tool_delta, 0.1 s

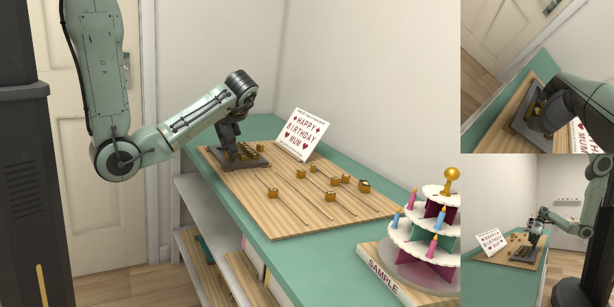R 22 396 997, 21 97 12, -37 -4 93, 20, tips 19 29 149, 20 83 150, 8 54 76, -13 51 68. Base. Camera 452, 2 38 93, 100 -6 0

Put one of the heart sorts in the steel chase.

R500498501500500500485t501514497i502486497m500500500r500500500 B500500500
